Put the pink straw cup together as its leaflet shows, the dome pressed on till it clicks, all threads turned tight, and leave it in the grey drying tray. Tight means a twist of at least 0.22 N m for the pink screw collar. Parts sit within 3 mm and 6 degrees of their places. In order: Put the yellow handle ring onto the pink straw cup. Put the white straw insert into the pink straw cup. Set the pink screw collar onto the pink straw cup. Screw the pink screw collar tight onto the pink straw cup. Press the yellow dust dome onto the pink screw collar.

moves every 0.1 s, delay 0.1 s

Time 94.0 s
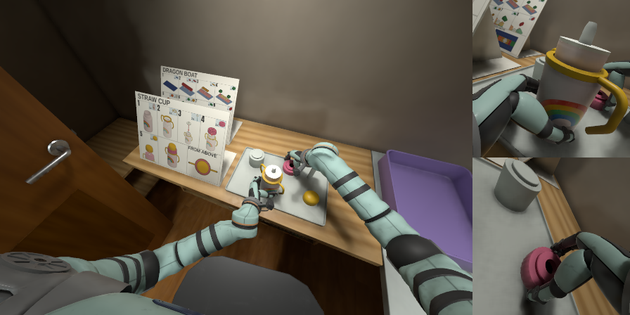C551 R558641351500600500474500596069t513499604i518586605m503575605e594599261 L531639325578549539545500411064t513498605i518421606m504421605e440623257 E514544

R499495499t502541494i499477503m500489499
R499481499t502537493m500486498
R500464499t502537493m501485498
R500450499
R498443499500499499500
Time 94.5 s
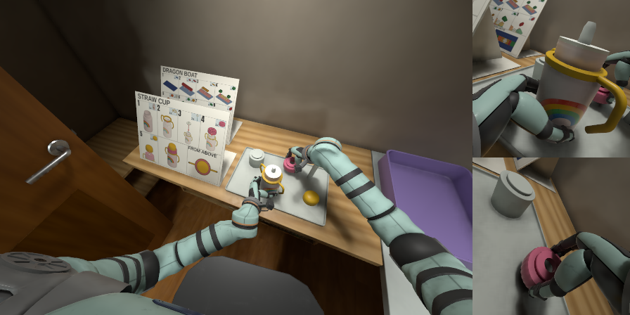C551 R558634350500600500474500597061t513504605i517579607m503575605e596597262 L531639325578549539545500411064t513498605i517421606m503421605e440623257 E514544

R496442497500494499500
R492446494500486498500 L499499500
R489459490500479497500e505483511
R487474487500473497500
R485485486500470498500 L500500499t501464495
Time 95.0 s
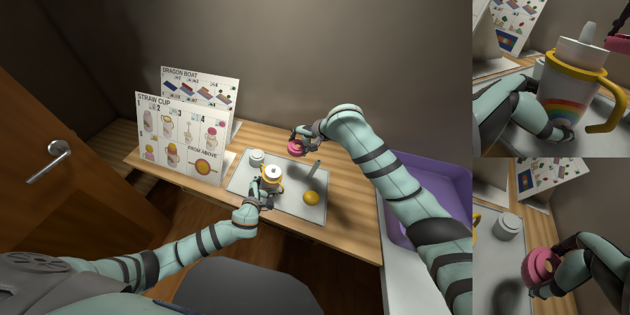C551 R555606348503600501456500590061t513504605i517579607m503575605e601587268 L531639325578549539545500411064t513498605i517421606m503421605e440623257 E514544

R485491487501470498500
R485494487501471497500
R485496486500471497500
R485497486500470497500
R486497486501470497500e492497508
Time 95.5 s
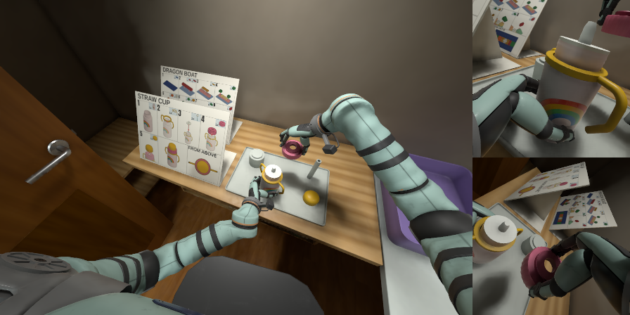C551 R548602341507600506416503553061t513504605i517579607m503575605e601583271 L531639325578549539545500411064t513498605i518421606m503421605e440623257 E514544

R486497486501471497500e490497508
R486496487501471497500e490495510
R486496487500471497500
R486497486500471497500
R486497486501471497500
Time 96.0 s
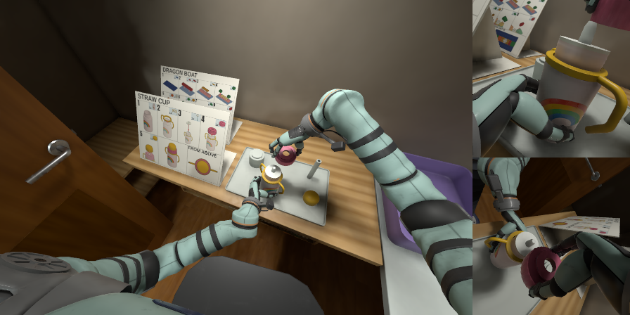C551 R540601334508599512400508500061t513504605i517579607m503575605e597581275 L531639325578549539545500411064t513498605i518421606m504421605e440623257 E514544

R486497486501471497500
R486496487500471497500
R487496488500473497500
R489497489500478498500
R492498492500484498500 L500500499
